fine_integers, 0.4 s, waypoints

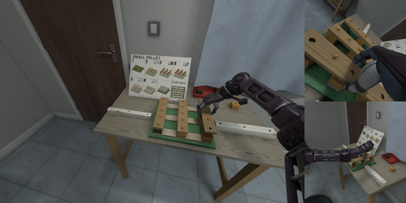R 567 -277 84, -1 0 -100, 20 98 0, 45, tips 13 11 105, 21 68 106, 6 68 106, -9 36 47, -18 35 43. Base. Camera 138 -2 489, 79 0 -62, 0 -100 0
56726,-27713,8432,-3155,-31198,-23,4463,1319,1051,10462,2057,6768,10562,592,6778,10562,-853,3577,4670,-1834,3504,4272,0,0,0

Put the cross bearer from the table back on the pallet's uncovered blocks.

56719,-27815,7578,-3157,-31198,-22,2977,1392,3239,10056,1953,5608,10432,537,5606,10315,-863,3597,4643,-1781,3426,4349,3,6,0
